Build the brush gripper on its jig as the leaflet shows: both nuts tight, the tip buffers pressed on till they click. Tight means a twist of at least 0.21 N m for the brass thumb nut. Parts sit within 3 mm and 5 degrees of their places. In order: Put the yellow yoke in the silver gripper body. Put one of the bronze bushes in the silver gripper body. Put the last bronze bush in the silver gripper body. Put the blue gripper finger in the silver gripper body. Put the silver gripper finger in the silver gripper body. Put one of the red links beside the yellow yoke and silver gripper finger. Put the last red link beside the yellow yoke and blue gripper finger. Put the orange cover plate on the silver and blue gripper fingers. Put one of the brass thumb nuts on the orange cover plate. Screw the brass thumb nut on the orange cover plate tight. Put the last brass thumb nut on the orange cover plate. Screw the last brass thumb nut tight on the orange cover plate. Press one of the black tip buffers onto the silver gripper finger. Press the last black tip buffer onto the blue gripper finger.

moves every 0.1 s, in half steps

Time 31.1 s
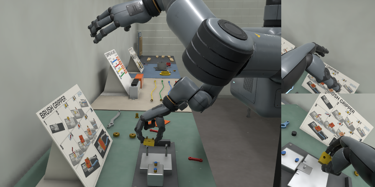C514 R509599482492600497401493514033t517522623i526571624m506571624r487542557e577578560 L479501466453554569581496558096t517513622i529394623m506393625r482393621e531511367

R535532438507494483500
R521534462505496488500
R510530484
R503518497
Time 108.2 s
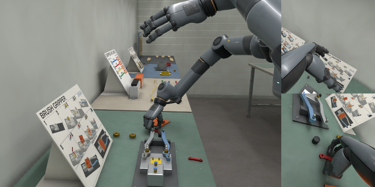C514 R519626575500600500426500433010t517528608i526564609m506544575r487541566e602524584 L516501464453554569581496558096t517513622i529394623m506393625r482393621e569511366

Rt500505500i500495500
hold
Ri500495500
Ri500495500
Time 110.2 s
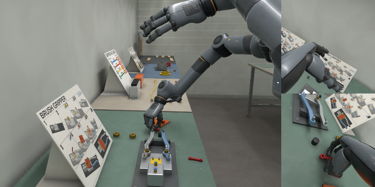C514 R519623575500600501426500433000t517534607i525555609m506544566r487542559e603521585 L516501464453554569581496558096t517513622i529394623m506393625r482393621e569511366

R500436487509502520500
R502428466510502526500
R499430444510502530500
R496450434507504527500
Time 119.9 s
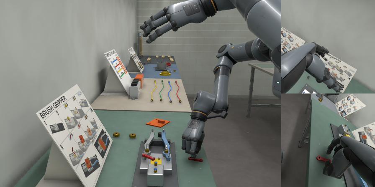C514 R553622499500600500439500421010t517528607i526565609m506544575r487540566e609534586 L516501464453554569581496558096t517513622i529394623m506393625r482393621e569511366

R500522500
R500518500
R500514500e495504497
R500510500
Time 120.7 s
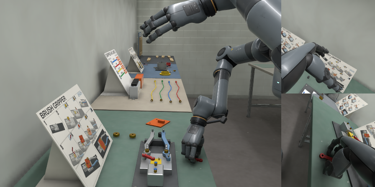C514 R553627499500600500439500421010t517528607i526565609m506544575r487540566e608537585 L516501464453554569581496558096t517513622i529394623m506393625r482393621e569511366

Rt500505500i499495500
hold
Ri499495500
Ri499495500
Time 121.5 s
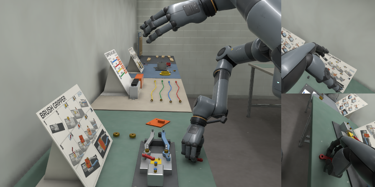C514 R553626499500600500439500421000t517533608i525555609m506544574r487540566e608537585 L516501464453554569581496558096t517513622i529394623m506393625r482393621e569511366

Rt501503498i500498497m500500497r500500497
Rt501504498i500496498
Ri500497499m500500497r500500497
Rm500500497r500500497
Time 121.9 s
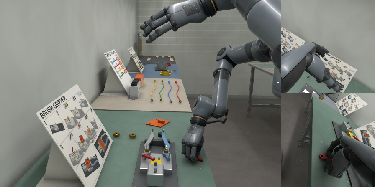C514 R553626499500600500439500421000t517533607i525555608m506544571r487540563e608537585 L516501464453554569581496558096t517513622i529394623m506393625r482393621e569511366

Rm500500497r500500497
Ri500497499m500500497r500500497
Rm500500497r500501498
hold
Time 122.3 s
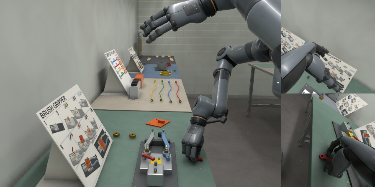C514 R553626499500600500439500421000t517534607i525555609m506544567r487541559e608537585 L516501464453554569581496558096t517513622i529394623m506393625r482393621e569511366

R500498500t500504499m500500498r500501499
R500486500
R500470500501498502500
R499456498499492509500
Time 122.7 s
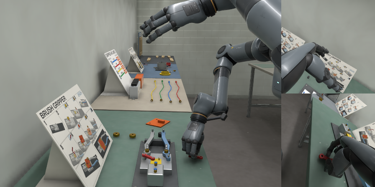C514 R553623499500600500439500420000t517534607i525555609m506544566r487541559e608534586 L516501464453554569581496558096t517513622i529394623m506393625r482393621e569511366

R497446497497486516500i500496498r500501499
R489440491496478520500
R481438485498472520500
R471450482500468515500
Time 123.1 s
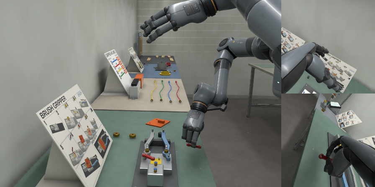C514 R549609497485599497455491411000t517534607i525555609m506544566r487542558e610527587 L517501465453554569581496558096t517513622i529394623m506393625r482393621e569511366

R464462478501466510500
R459474476504464505500
R459484476505462503500
R459490476507462502500
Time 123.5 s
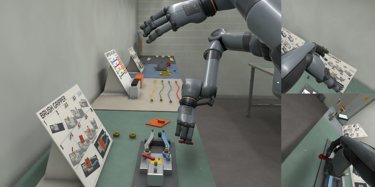C514 R540605492482598495481491402000t517534607i525555609m506544566r487542558e597516582 L516501464453554569581496558096t517513622i529394623m506393625r482393621e569511366

R455494477507464502500
R452498474508464499500e431476449
R450500468507466496500
R446502463507466489500
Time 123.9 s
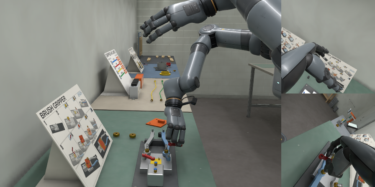C514 R529604485484599496507497400000t517534607i525554609m506544566r487542558e581511571 L516501464453554569581496558096t517513622i529394623m506393625r482393621e569511366

R442506464510470484500
R450514468508476480500
R462520472507482481500
R478524484504490486500
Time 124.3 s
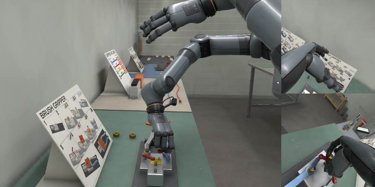C514 R520608479498600499523500403000t517534607i525554609m506544566r487542558e570521558 L516501464453554569581496559096t517513622i529394623m506393625r482393621e569511366

R492522494502496493500
R500514500
hold
hold
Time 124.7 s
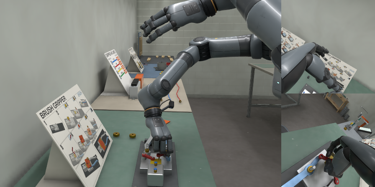C514 R519610479500600500524500403000t517534607i525554609m506544566r487542558e568524555 L517501465453554569581496558096t517513622i529394623m506393625r482393621e569511366

hold
R500500500502496499500
R500500500501492497500
R501500497501490497500
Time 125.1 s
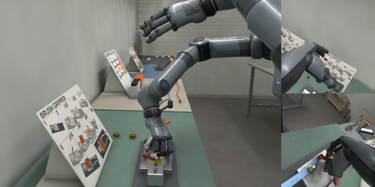C514 R519611479500600501527500404000t517534607i525554609m506544566r487542558e567524554 L516501464453554569581496558096t517513622i529394623m506393625r482393621e569511366

R501500497501492497500e494498489
hold
R500498500500498500500
hold
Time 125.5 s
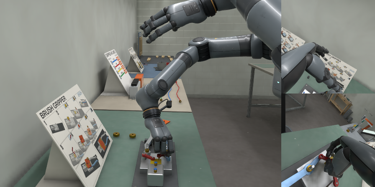C514 R520610479501600501531500405000t517534607i525554609m506544566r487542558e567524553 L516501464453554569581496558096t517513622i529394623m506393625r482393621e569511366

hold
hold
R500500500
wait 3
R502500499501500502500
hold
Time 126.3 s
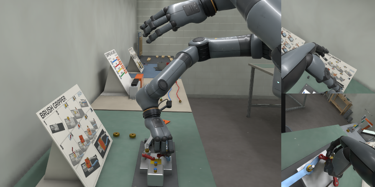C514 R520611479501600501531501405000t517534607i525554609m506544566r487542558e567524553 L516501464453554569581496558096t517513622i529394623m506393625r482393621e569511366

hold
R500500500
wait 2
R502500499500502500500
hold
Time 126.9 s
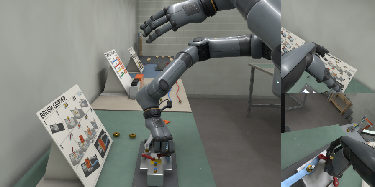C514 R520611479501600501530501405000t517534607i525554609m506544566r487542558e567524553 L516501464453554569581496558096t517513622i529394623m506393625r482393621e569511366

R500502500
R500504500
hold
R500504500
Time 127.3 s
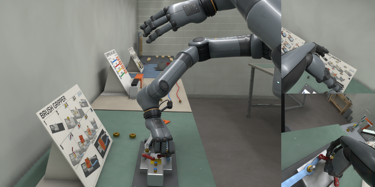C514 R520611479501600501530501405000t517534607i525554609m506544566r487542558e567524553 L516501464453554569581496558096t517513622i529394623m506393625r482393621e569511366

hold
R500504500t502504499
R500506500
R502508499
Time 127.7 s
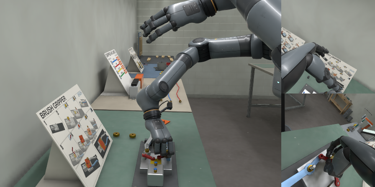C514 R520612479501600501530501405000t517534607i525554609m506544566r487542558e567525553 L516501464453554569581496558096t517513622i529394623m506393625r482393621e569511366

R502508499
R501508502
hold
R500500500
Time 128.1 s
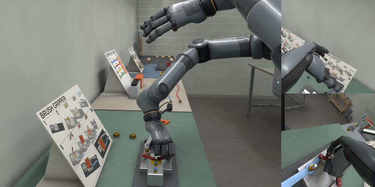C514 R520614479501600501530501405000t517534608i525554609m506544566r487542558e567526553 L516501464453554569581496558096t517513622i529394623m506393625r482393621e569511366

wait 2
Rt501502499i500498499
Rt499500500i500499500
Rt500499500i500501500
Rt500498500i500502500
Rt500497500i500503500
Rt500494500i501508500m500500503r500499503
Rt500497500m500500506r500499505
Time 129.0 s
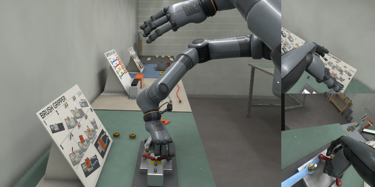C514 R520614479501600501530501405006t517530608i525560609m506544567r487542559e567526553 L516501464453554569581496558096t517513622i529394623m506393625r482393621e569511366

Rm500500506r500498506
Rm500500505r500499505
Rm500500504r500499504
hold
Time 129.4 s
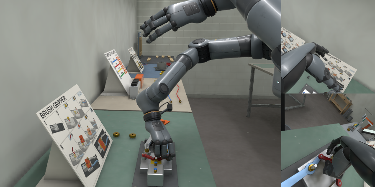C514 R520614479501600501530501405008t517529608i525563609m506544574r487540566e567526553 L516501464453554569581496558096t517513622i529394623m506393625r482393621e569511366

hold
R500486500
R500472500
R500460500
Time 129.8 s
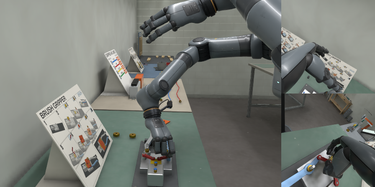C514 R520610479501600501530501405008t517529608i525563609m506544575r487540566e567524553 L516501464453554569581496558096t517513622i529394623m506393625r482393621e569511366

R502456499e503472510
R500460500e499474503
R500472500
R500486500
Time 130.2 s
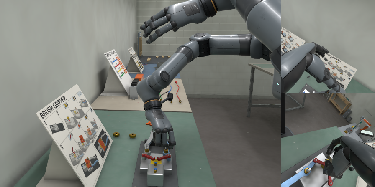C514 R520603478500600501530501405008t517529608i525563609m506544575r487540566e567520555 L517501464453554569581496558096t517513622i529394623m506393625r482393621e569512366

hold
R501500502
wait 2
Rt500497504i500505506m500500504
Rt499486512i501518514m500505522
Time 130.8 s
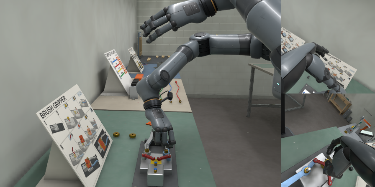C514 R520602479501600501530501405009t517529609i525564611m506544576r487540566e567519555 L516501464453554569581496558096t517513622i529394623m506393625r482393621e568512366

Rt500474516i503533515m500529543
Rt500466510i503533508m500552543
Rt501473503i502524500m500552526
Rm500537507
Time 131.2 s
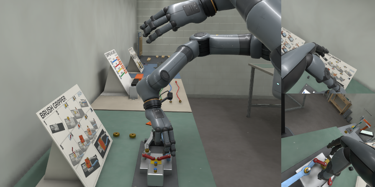C514 R520602479501600501530501405085t517494624i529603625m506589625r487540566e567519555 L516501464453554569581496558096t517513622i529394623m506393625r482393621e568512366

Rt500493498m500518500
hold
hold
hold
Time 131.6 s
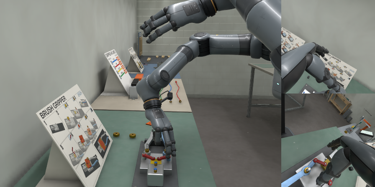C514 R520602479501600501530501405096t517487622i529605624m506607625r487540566e567519555 L516501464453554569581496558096t517513622i529394623m506393625r482393621e569512366

hold
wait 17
R492496515499502504500t500512502i499495501m500495500
R486492534497504509500t500517502i499489501m500489500e517488528
R476488556495506516500t500517501i499490500m500489499e526482542
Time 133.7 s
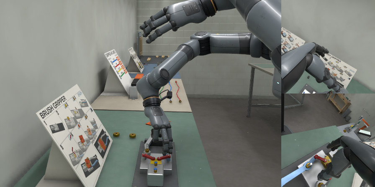C514 R518601483496600500528501404081t517500624i528596626m506599625r487540566e569518558 L516501464453554569581496558096t517513622i529394623m506393625r482393621e569511366

R471486572493510523500t500513500i499492499m500489500e538482553
R467488588493512525500t500512500i499493499m500488500e548486558
R463486594494514527500t500515500i499489500m500488500e549488556
R464492598498516526500t500515500i499489500m500488500e552490551
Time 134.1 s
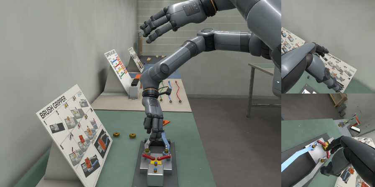C514 R510598502476597497518502402052t517517624i527584625m506585625r487540566e579515569 L516501464453554569581496558096t517513622i529394623m506393625r482393621e569511366

R467500601499518523500i499489500m500488500e549490543
R471502600500520519500t500501500i499488500m500488500
R475500600499522515500t500501500i499490500m500490500
R481500603499526511500t500501500i499494500m500495500
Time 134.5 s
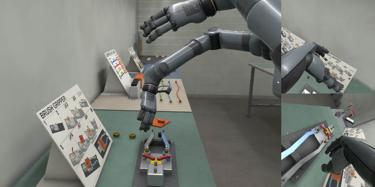C514 R503598525463593502502503400032t517522624i526571625m506571625r487540566e589514578 L516501464453554569581496558096t517513622i529394623m506393625r482393621e569511366

R487502605500528506500i500499500m500499500e537492524
R496502606499528503500t501510498i500495499m500495499r500501498e538488521
R505500606498528501500t500501500i500498500m500499500r500500501e540488521
R510500604498528501500t500506499i500495499m500496499r500500499e544488519
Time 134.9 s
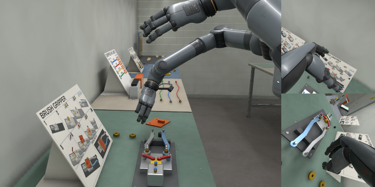C514 R503598548462592509481502402024t517528623i525567625m506568624r487540566e598512582 L516501464453554569581496558096t517513622i529394623m506393625r482393621e569511366

R518500603498528501500t499496501i500502500m500501500r500500501
R529500602497526497500
R534498600498526492500
R538500599496524489500
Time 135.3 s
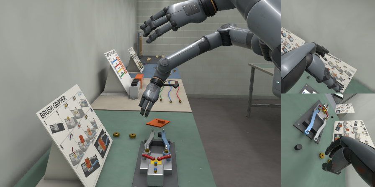C514 R510598570468594514462500407028t516525624i526569624m506569624r487540566e607510586 L516501464453554569581496558096t517513622i529394623m506393625r482393621e569511366

R543500595493522485500
R547500594492520482500
R549502594491516478500e509496501
R550510591488514475500e493504498
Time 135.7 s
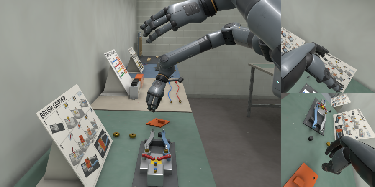C514 R521598590483598510450501413028t516525624i526569624m506569624r487540566e612509587 L517501464453554569581496558096t517513622i529394623m506393625r482393621e569511366

R546522586486514475500
R538540567486512477500
R525550545488508481500
R513546521492504488500e475546493
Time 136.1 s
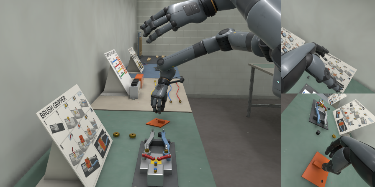C514 R528606602497600502444500417028t516525624i526569624m506569624r487540566e606516586 L516501465453554569581496558096t517513622i529394623m506393625r482393621e569511366

R504536507498502494500e489538497 Le499500503
R502520499
hold
R500500500500500500500
